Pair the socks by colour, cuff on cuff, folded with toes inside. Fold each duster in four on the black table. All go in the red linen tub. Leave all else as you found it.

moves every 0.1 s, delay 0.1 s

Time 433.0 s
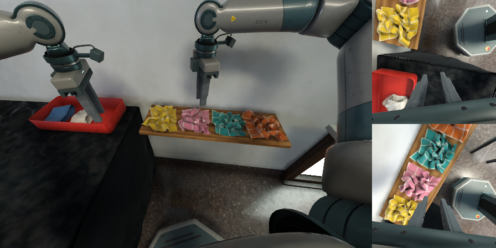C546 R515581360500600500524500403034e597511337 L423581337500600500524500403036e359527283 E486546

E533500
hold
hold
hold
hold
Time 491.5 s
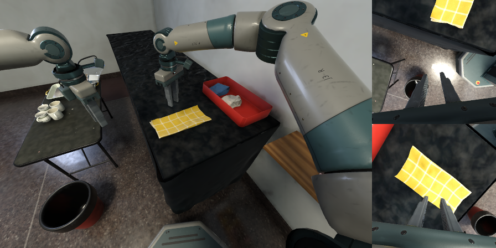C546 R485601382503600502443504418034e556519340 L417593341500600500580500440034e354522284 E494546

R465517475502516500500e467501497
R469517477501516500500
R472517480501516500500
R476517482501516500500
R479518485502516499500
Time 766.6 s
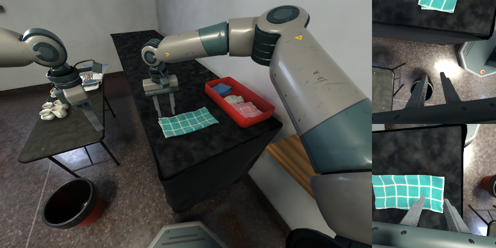C546 R476606367505600501404505473052e554521341 L417593337500600500565500424035e355513280 E494546

hold
hold
hold
hold
hold
hold
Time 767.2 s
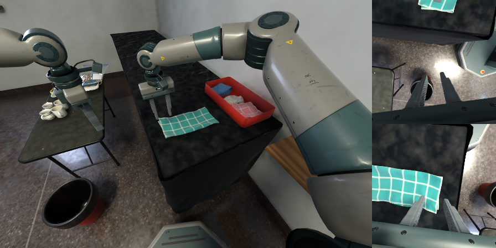C546 R473608367504600502407505463052e550523341 L417593337500600500565500424035e355513280 E494546

hold
R503499499 L502498499
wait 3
L501499499
hold
hold
R500509499
R499520499500499500500
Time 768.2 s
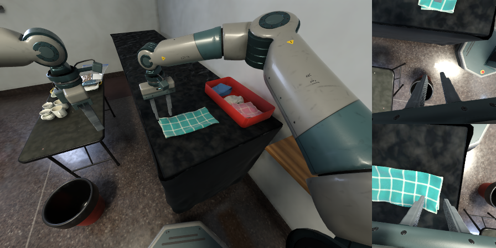C546 R474608367504600502407505463052e551523341 L417593337500600500565500424035e355512280 E494546

R498528499
R498531499
R499529499
R499527499501499500500
R499524499
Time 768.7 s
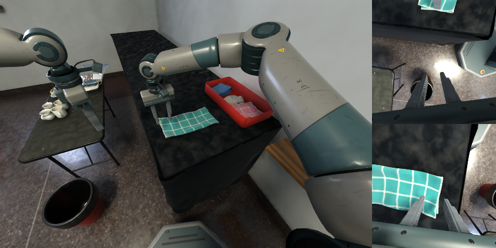C546 R473616367505600501408505462052e549529342 L417593337500600500565500424035e355512280 E494546

R499522499
R500520499500499501500
R501517499
R501515499
R501513499
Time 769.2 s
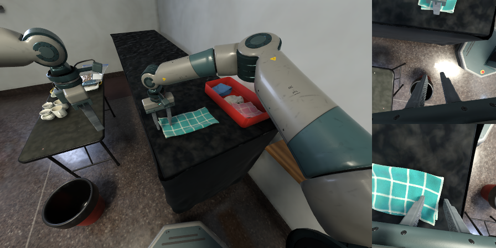C546 R472626367504600502408505461052e548534343 L417593337500600500565500424035e355512280 E494546

R500511499
R500507500
R500504500
R501503500500500500495
hold
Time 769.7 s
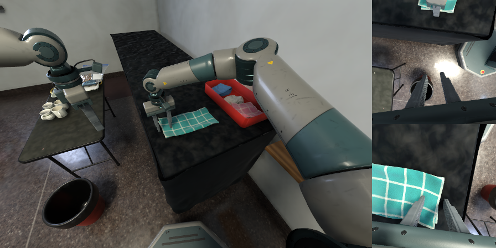C546 R472630367504600502408504461052e548537344 L417593337500600500565500424035e355512280 E494546

hold
hold
R502502500501500499494
R503502500
R504502501501500499494
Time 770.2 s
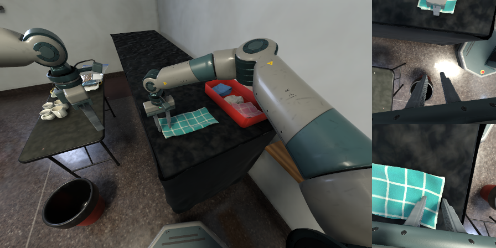C546 R472630367503600501408504461042e548537344 L417593337500600500565500424035e355513280 E494546

R505503501
R506503502500500500491
R507502502
R507502501500500500497
R508503502
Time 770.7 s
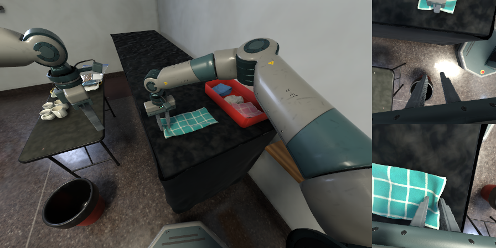C546 R473630367504600502408504461026e549537344 L417593337500600500565500424035e355512280 E494546

R508503502500500499494
R508503502
R508503501500500500494
R508503502
R508503502500500500495
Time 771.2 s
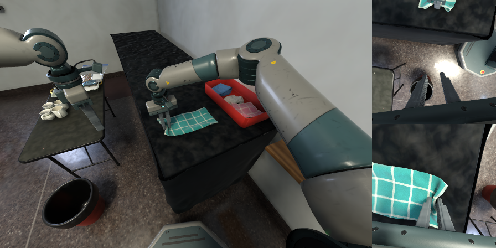C546 R475630368504600502408505460015e550536344 L417593337500600500565500424035e355512280 E494546

R508503502
R507503501500500500496
R507503501
R506503501500500499495
R506503501500500499495
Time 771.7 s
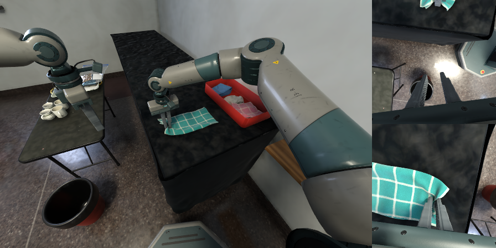C546 R477630369503600502408504460009e552536344 L417593337500600500565500424035e355512280 E494546

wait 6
R504502500
R504500500
R504499500
hold
hold
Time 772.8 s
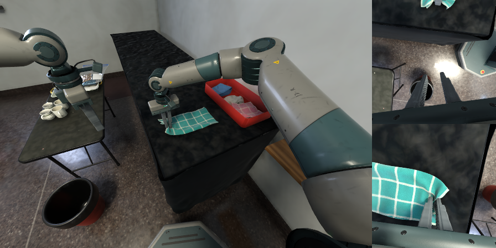C546 R477630369504600502408505460009e553536344 L417593337500600500565500424035e355512280 E494546

hold
hold
R501497499
R502490500500501501500
R503482500
R506475501499500502500
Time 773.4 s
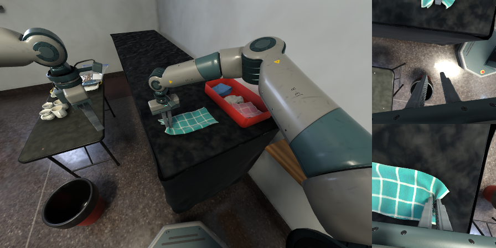C546 R478629369505600502408505460009e553536344 L417593337500600500565500424035e355512280 E494546

R508472502
R511472503
R513472504499500502500e514485497
R517473505
R519475506499500502500
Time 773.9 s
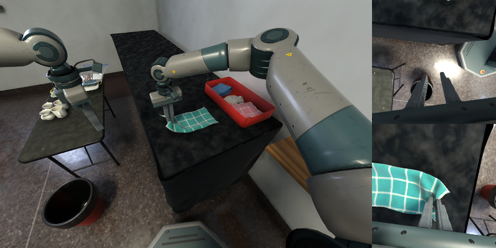C546 R480620370503600501408503460008e557530343 L417593337500600500565500424035e355512280 E494546

R522476507
R524478508499500502500
R526480509
R527483509
R521488506
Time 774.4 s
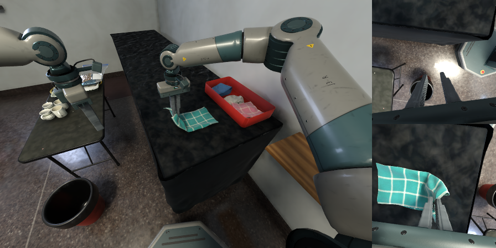C546 R489610373500600500408500460008e566525342 L417592337500600500565500424035e355512280 E494546

hold
hold
hold
R501499500
hold
R501499500500500501500
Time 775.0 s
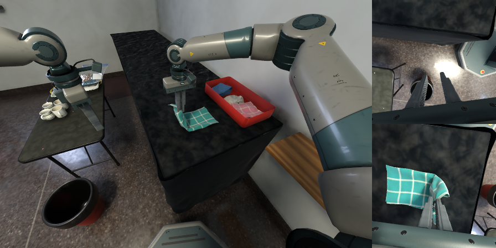C546 R493607375500600500408500460008e571524341 L417592337500600500565500424035e355512280 E494546

R508497502
R517494505
R526492508499500502500
R530492510
R533494511499500502500
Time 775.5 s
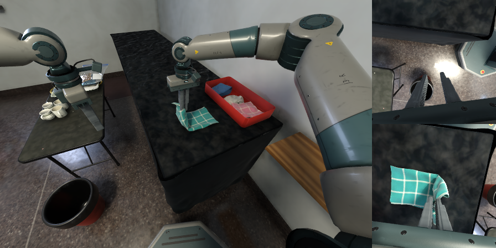C546 R498606377499600500408498460008e574524341 L417592337500600500565499424035e355512280 E494546

R533497512
R533500512499500501500
R533503512499500501500
R532506511
R531508510500499502500
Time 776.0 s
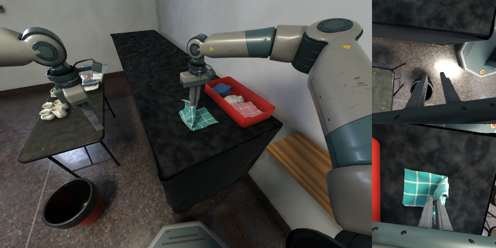C546 R511606382497600498408496460008e584526339 L417592337500600500565500424035e355512280 E494546

R529510510
R528512509500500502500
R526515509e515511498
R524518508499500502500e514512498
R521520507
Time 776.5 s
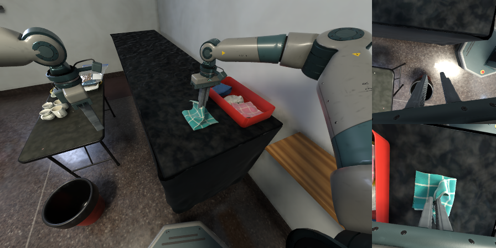C546 R521610386494600498409494460009e593530337 L417592337500600500565500424035e355512280 E494546

R519522506
R516523505500500501500
R513524504500500502500
R510525503
R507526502500500502500
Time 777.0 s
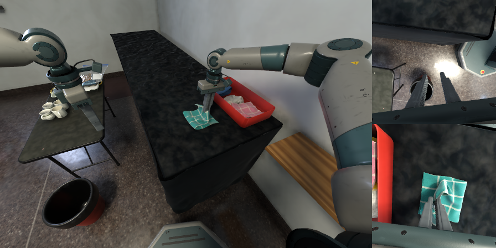C546 R528620388492600497409492460009e597535337 L417593337500600500565500424035e355512280 E494546

R504520501
R502513500
hold
hold
hold
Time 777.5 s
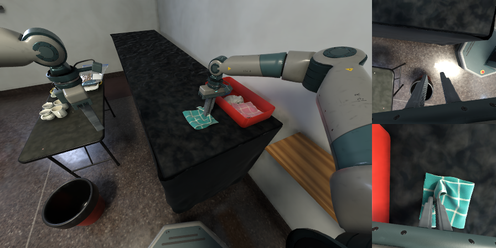C546 R529626389491600497409491460009e598539337 L417593337500600500565500424035e355512280 E494546

hold
R501499499497500505500
R500499499495500511500
R501499499493500515500
R501499499493500516510
R503499501495500511505
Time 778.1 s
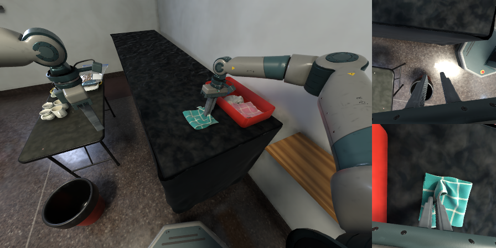C546 R529626389481598492410479461013e601542336 L417593337500600500565500424035e355512280 E494546

R506499501498500505508
R507499503
R508499502501500499513
R508499503501500498500
R508499502502500496500
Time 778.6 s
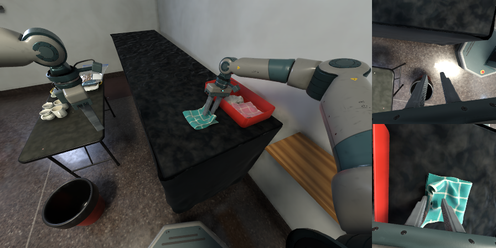C546 R531626389475596489412473461040e605546335 L417593337500600500565500424035e355512280 E494546

R507500502503500493500
R507501502505500488500
R506502502507500485500
R506502502507500484500
R506501502506500487500
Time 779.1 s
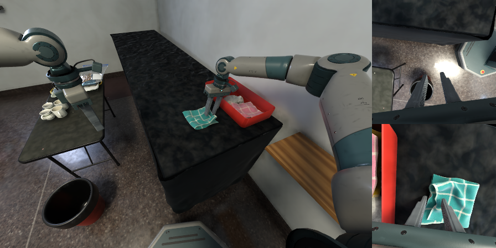C546 R534627391487599494409486460040e602543335 L417593337500600500565500424035e355512280 E494546

R508501502504500491497
R509500503503500494500
R511500503503500495500
R512500504503500495497
R512500504502500495500
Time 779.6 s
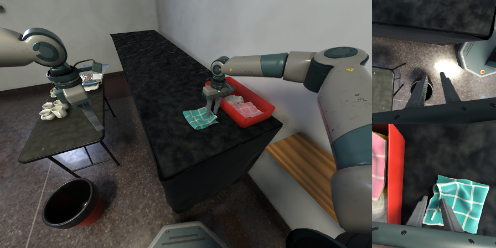C546 R537627392499600500409499460034e599539337 L417593337500600500565500424035e355512280 E494546

R511500504502500496500e496496501
R509498503502500496500
R506490502
R503480500
R501467499
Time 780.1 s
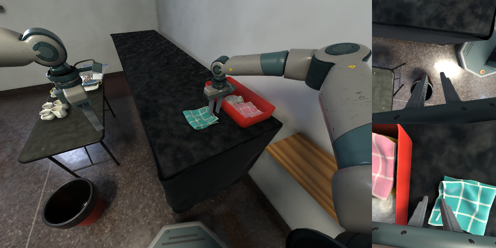C546 R540626394504600502409505460034e599537336 L417593337500600500565500424035e355512280 E494546

R499458498
R498456498
R497462497500500500503
R495474497500500499500
R493485496
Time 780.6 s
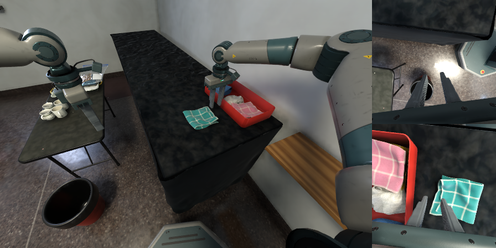C546 R540612393504600503409505460037e599530335 L417593337500600500565500424035e355512280 E494546

R487492494
R482495491500500499504
R475497487501500498500
R469497485
R463498482e474493507
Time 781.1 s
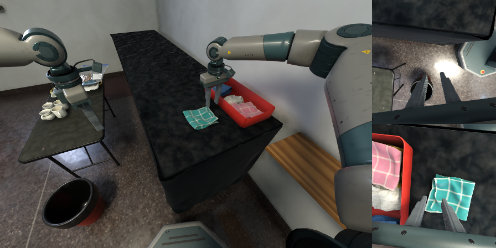C546 R533609391506600503409507460041e596528336 L417593337500600500565500424035e355512280 E494546

R458498480500500499505
R454498478500500499500
R449498476501500499500
R445498474501500499500
R445499474501500499500
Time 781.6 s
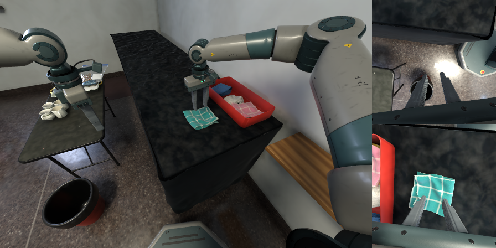C546 R518609384508600503409509460046e585525338 L417593337500600500565500424035e355512280 E494546

R459499480
R477499488500500499503
R492499495500500500500
hold
hold
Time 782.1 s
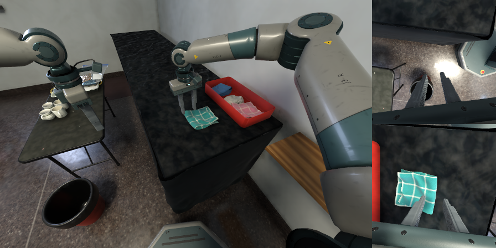C546 R504609377510599504409510460049e573523340 L417593337500600500565500424035e355512280 E494546

hold
hold
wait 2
R503508501
R505517503500499499500
R506524504501499498500
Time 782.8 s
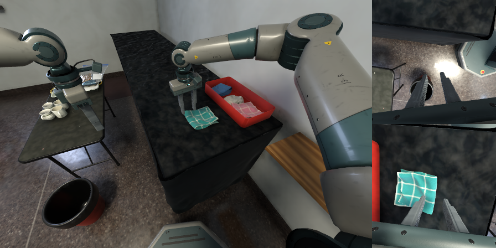C546 R504610378509599504409510460049e574524341 L417593337500600500565500424035e355512280 E494546

R506526505501498498500
R506525504
R505523504501498499500
R505521502501499499500
R504519502501499498500
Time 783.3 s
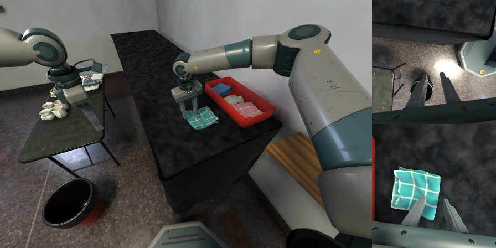C546 R506620380511599505410512458049e573529342 L417593337500600500565500424035e355512280 E494546

R503517501501499499500e495507502
R501516500e495508502
R501515499
R501514499
R501511499
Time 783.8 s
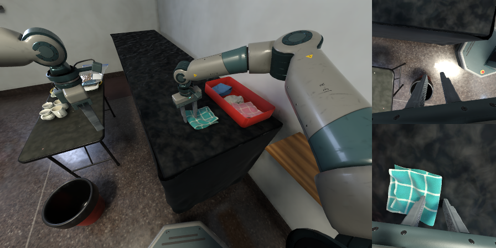C546 R506626380513599506411514457049e572532343 L417592337500600500565500424035e355512280 E494546

R501508499500500500492
R501504499
R502502500500500499489
hold
R504501501501500499493
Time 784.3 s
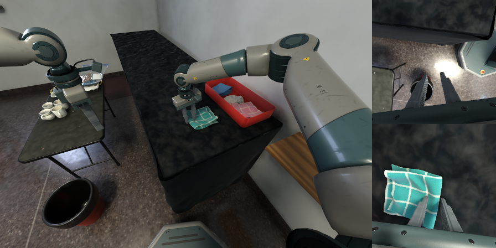C546 R506629380513599506411514457034e571534343 L417592337500600500565500424035e355512280 E494546

R505501502
R506501502501500499492
R507501503501500499490
R507501502501500499493
R508501503
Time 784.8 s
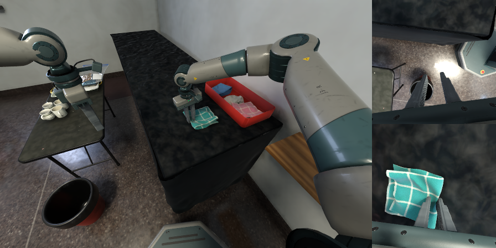C546 R508629381514599507411515457013e572534343 L417592337500600500565500424035e355512280 E494546

R508500503501500499493
R508501503501500498493
R507502502
hold
R505501501
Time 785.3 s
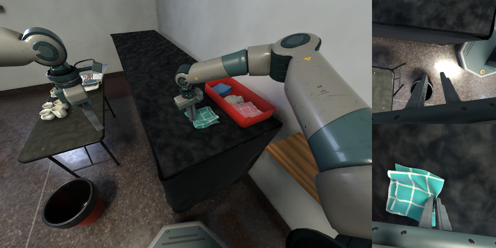C546 R509629382515599508411517457008e572534343 L417592337500600500565500424035e355512280 E494546

hold
hold
hold
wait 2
R504492500501501499500
R506483501501501498500
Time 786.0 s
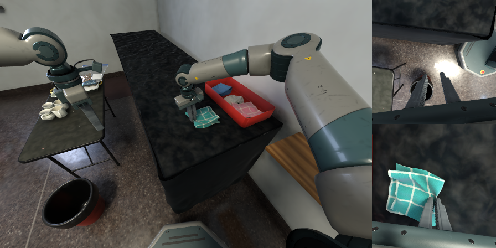C546 R510629382516598508411518457008e572534343 L417592337500600500565500424035e355512280 E494546

R507474503
R508469503501500498495
R508467503501500498500
R509466503501500497500
R510467503501500497500
